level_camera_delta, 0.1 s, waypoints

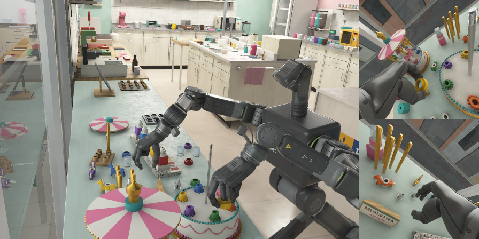R -96 623 1166, 0 100 -1, -98 0 -22, 36, tips 15 21 124, 24 72 125, 6 72 125, -10 40 66, -21 39 60. L 149 536 812, 0 100 0, 94 0 35, 32, tips 14 -22 124, 24 -68 125, 7 -69 125, -10 -43 56, -22 -42 51. Base. Camera 724, 2 35 94, 100 -5 0

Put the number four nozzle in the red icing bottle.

R500500500500500500500t500501500i500500500m500500500r500500500l500500500 L500500501500500500485t501487497i498505499m500507498r500501500l500500500 B512433582
